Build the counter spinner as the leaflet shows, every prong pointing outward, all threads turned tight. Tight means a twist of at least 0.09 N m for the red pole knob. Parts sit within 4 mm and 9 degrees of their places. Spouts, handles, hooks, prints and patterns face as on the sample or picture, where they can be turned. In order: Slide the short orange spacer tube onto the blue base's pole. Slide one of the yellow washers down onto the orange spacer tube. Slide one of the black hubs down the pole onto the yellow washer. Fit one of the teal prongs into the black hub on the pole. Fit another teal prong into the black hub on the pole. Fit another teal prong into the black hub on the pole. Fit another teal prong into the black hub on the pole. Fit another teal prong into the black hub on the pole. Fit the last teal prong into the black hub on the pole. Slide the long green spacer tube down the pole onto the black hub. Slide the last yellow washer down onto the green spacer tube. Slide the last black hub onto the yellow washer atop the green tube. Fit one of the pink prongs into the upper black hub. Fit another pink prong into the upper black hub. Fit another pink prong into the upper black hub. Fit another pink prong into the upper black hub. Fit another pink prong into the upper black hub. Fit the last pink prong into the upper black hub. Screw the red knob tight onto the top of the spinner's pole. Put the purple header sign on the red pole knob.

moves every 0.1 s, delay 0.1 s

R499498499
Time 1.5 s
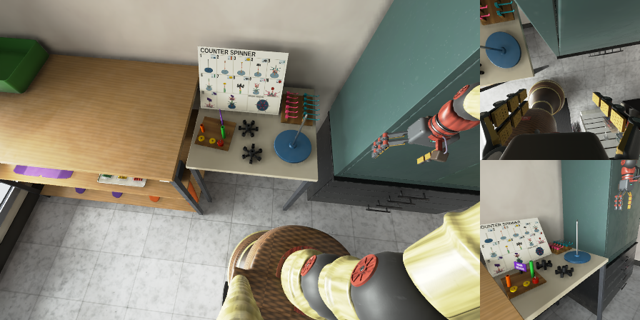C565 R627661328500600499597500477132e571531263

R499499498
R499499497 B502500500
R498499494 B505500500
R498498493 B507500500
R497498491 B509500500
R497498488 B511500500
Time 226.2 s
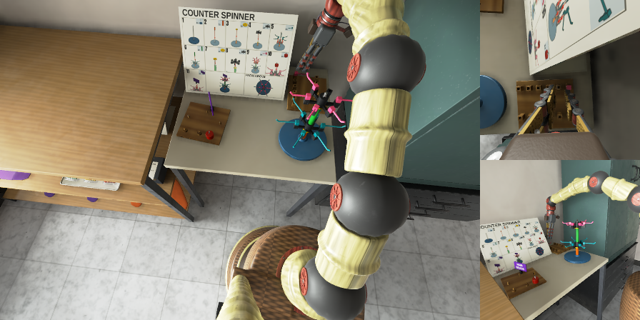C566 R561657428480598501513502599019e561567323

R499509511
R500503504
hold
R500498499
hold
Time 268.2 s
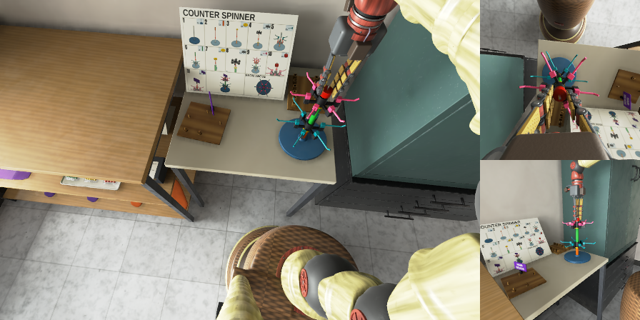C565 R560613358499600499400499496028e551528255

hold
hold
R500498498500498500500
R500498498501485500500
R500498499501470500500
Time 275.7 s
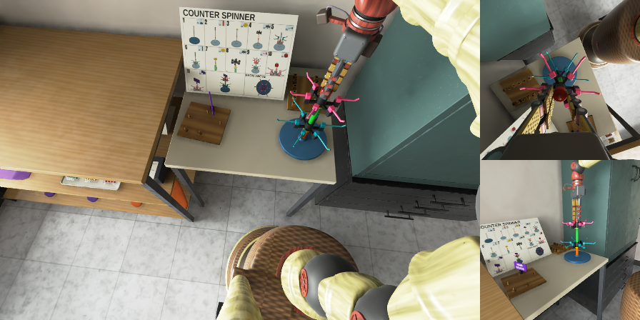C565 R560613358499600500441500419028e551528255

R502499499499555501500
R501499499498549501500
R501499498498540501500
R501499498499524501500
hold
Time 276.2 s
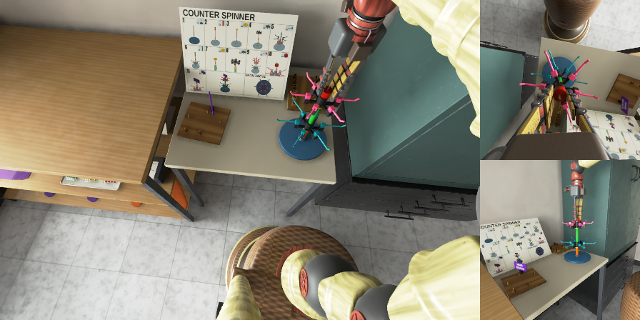C565 R560613358499600500400500493028e551528254

hold
hold
R501499498499499501513
hold
R501499498500500501500
hold
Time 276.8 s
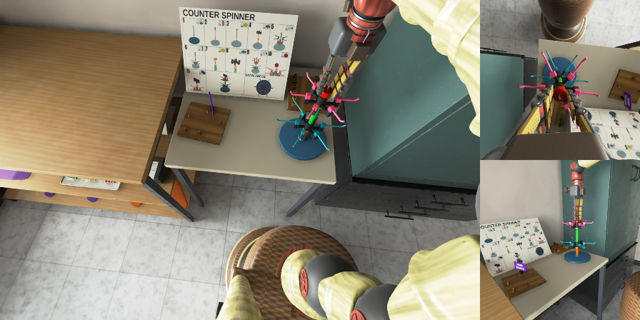C565 R560613358499600500400499496029e551528255

hold
hold
R501499499500491500500
R501498499500477500500
R501498499500464500500
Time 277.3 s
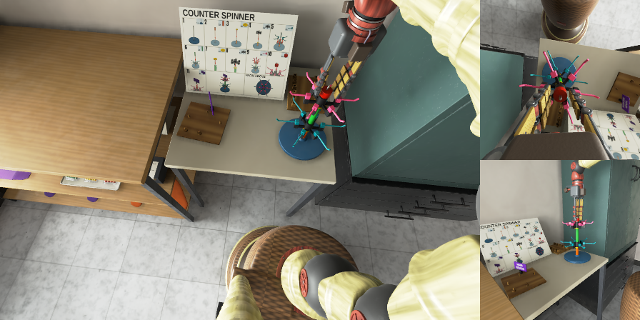C565 R560613358499600500401499486041e551528255

R501498499501454500500
R501499499501449500500
R500498498501448500500
R500498498501448500500
R501498499501448500500
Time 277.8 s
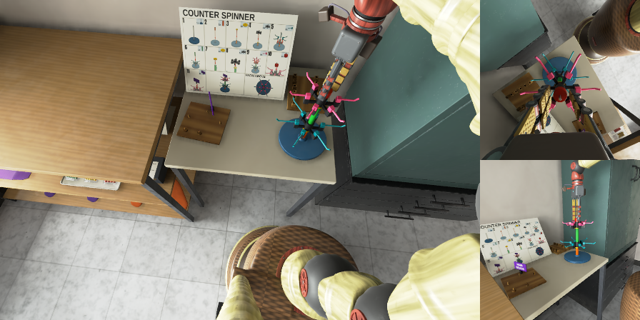C565 R559613358499600500447499415041e551528255

R501499499501448500500
R501499499501447500500
R501498499501447500500
R501498499501448500500
R501499498501448500500
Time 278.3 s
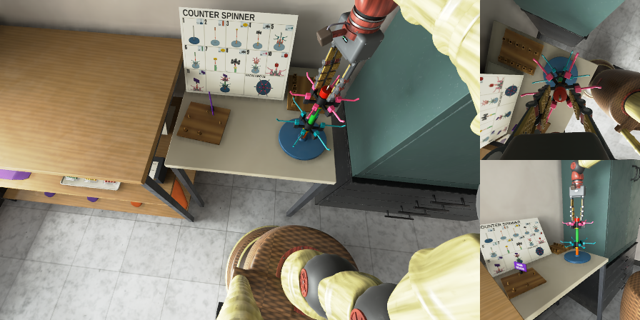C565 R560613358498600500541500409041e551527255

R501499498501448499500
R501498499501448499500
R500498499501448500500
R500498499501448500500
R501498499501447500500
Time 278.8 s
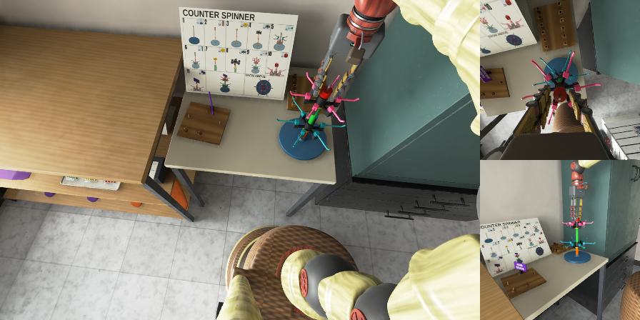C565 R559613358499600500598501483041e551527255

R501498499501447500500
R501499499501448500500
R501499498501448499500
R501498498501448499500
R500498499501448500500
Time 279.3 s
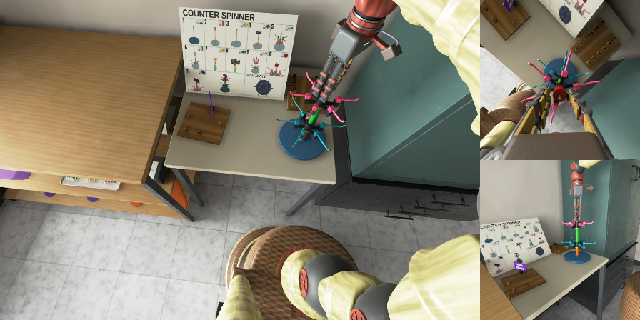C565 R560613358499600500569501572041e551527255

R501498499501448500500
R501499499501448500500
R501498499501447500500
R501498499501447499500
R501498499501448499500
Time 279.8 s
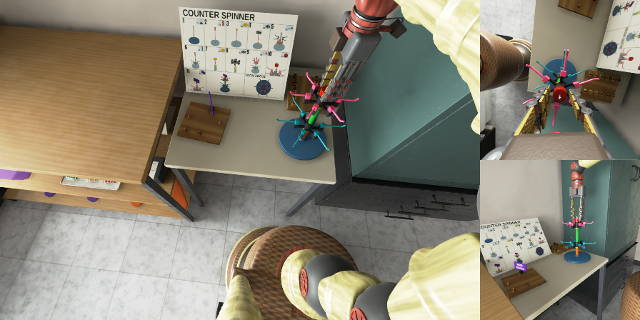C565 R560613358499600500479500598041e551527255

R500499498501448500500
R500499498501448500500
R501498499501451500500
R501498499501457500500
R501498499500470500500
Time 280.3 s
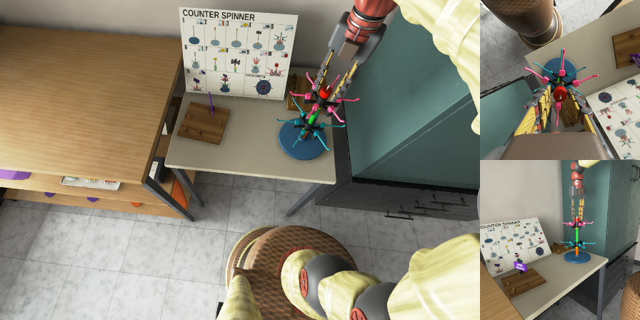C565 R560613358499600500409499541041e551527255

R501499498500486500500
hold
hold
R500498499500501500460
R500498499500501500460
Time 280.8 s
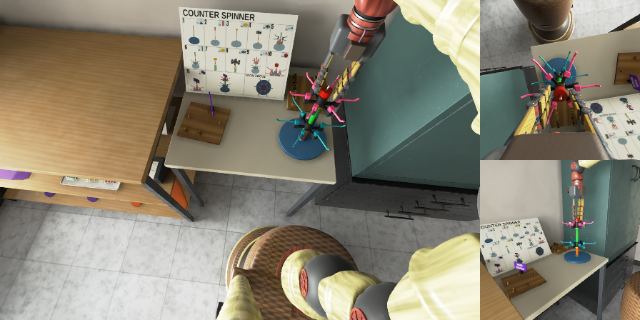C565 R560613358499600500403499522041e551527255

R501498499500500500460
hold
R501498499500500500464
hold
hold
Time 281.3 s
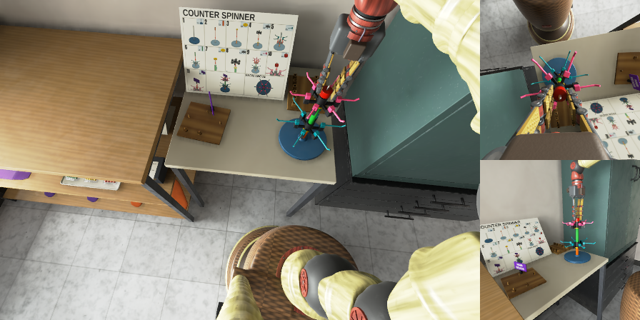C565 R560613358499600499403499523029e551527255

hold
hold
hold
R501499499500515500500
R501499499500532500500
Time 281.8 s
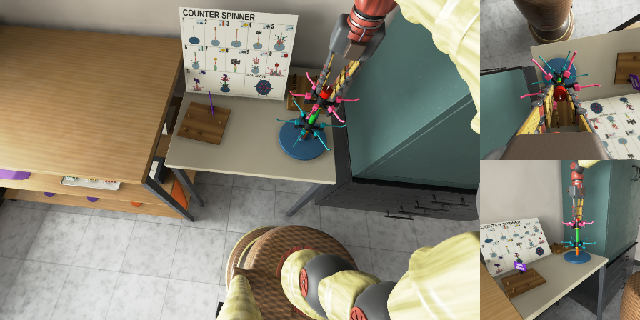C565 R560613358499600499403499525028e551527255

R501500499500543500500
R501500499500549500500
R501500499499552500500
R501500499499552501500
R501501499499552501500
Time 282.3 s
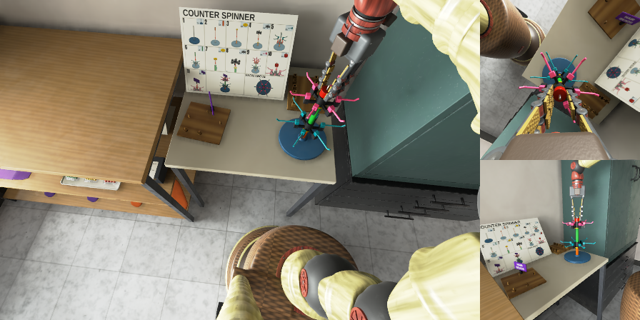C565 R560613358499600500456500590028e551527255

R501501499499551500500
R501501499499546500500
R501502499499538501500
R501502499499522501500
hold
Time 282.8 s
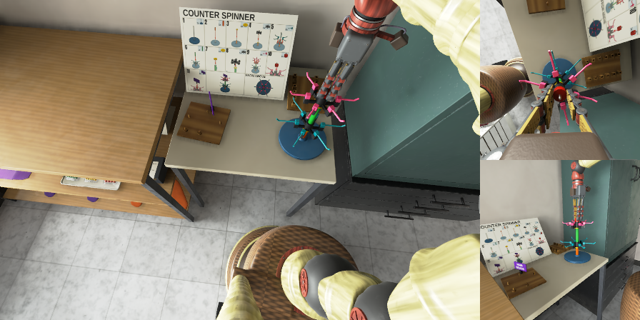C565 R560613358499600501535500594028e551527255

R501502499499501500500
hold
hold
R500502499499522501500
R500502499499545501500
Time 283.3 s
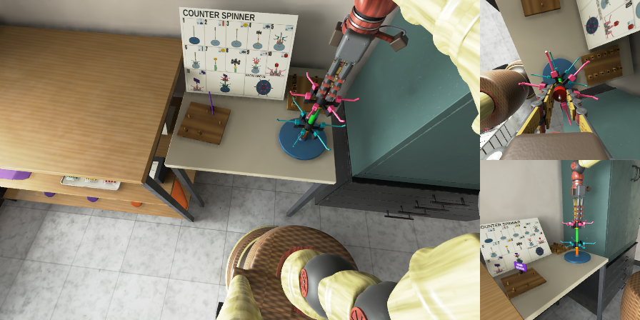C565 R560613358499600500541500591028e551527255

R500502499499554501500
R500502499498551501500
R500502499499532501500
R500502499499512501500
hold
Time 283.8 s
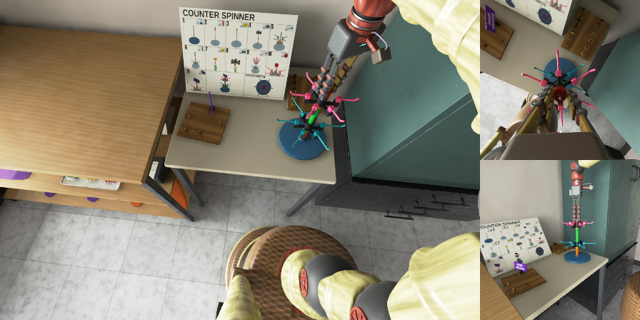C565 R560613358499600500593500536028e551527255

hold
R500502499500522501500
R500502499499545501500
R500502499499554501500e500505503
R500502499499551501500
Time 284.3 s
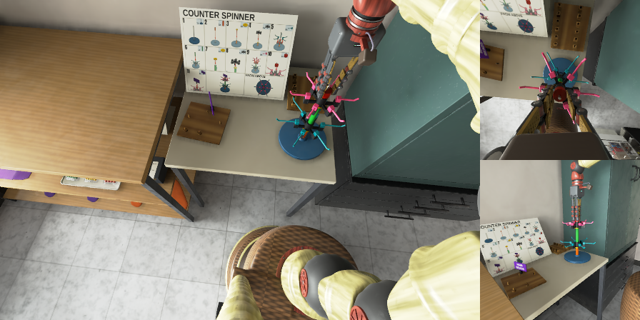C565 R560613358500600500600500494028e551527255

R500502499500532501500
R500502499500512501500
hold
hold
R500502499500522501500
